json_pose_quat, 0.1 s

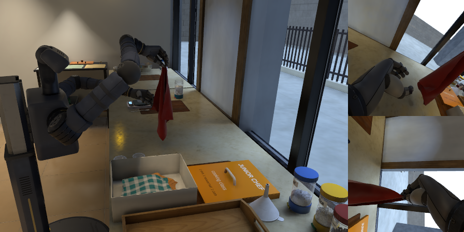R 598 -31 459, 51 -55 -66, 81 55 17, 0, tips 12 46 125, 22 50 126, 4 51 126, -12 47 122, -28 49 109. L 581 124 224, 15 -91 -39, -99 -15 -5, 34, tips 15 -22 124, 21 -71 126, 4 -72 125, -13 -72 121, -28 -74 109. Base. Camera -28 -1275 707, 45 82 -35, 88 -48 1
{"right": {"position": [0.598, -0.031, 0.459], "rotation": [0.394, 0.457, 0.788, -0.118], "gripper": 0.000, "thumb": [0.012, 0.046, 0.125], "index": [0.022, 0.050, 0.126], "middle": [0.004, 0.051, 0.126], "ring": [-0.012, 0.047, 0.122], "little": [-0.028, 0.049, 0.109]}, "left": {"position": [0.581, 0.124, 0.224], "rotation": [0.343, 0.623, -0.556, 0.430], "gripper": 0.034, "thumb": [0.015, -0.022, 0.124], "index": [0.021, -0.071, 0.126], "middle": [0.004, -0.072, 0.125], "ring": [-0.013, -0.072, 0.121], "little": [-0.028, -0.074, 0.109]}, "base": [0.000, 0.000, 0.000]}

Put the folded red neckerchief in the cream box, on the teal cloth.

{"right": {"position": [0.603, -0.032, 0.457], "rotation": [0.394, 0.480, 0.773, -0.132], "thumb": [0.016, 0.063, 0.118], "index": [0.020, 0.042, 0.122], "middle": [0.005, 0.044, 0.123]}, "left": {"position": [0.586, 0.117, 0.224], "rotation": [0.331, 0.630, -0.548, 0.439], "gripper": 0.035}}
